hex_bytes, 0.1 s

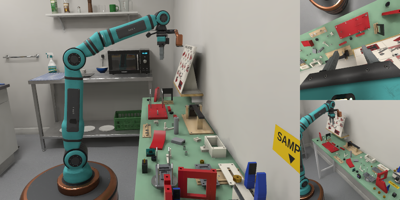R 69 125 1444, 0 100 0, 11 0 99, 71. Camera 490, -1 26 96, 100 3 0

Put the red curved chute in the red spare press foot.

81A6EC88C8008016FA5AC
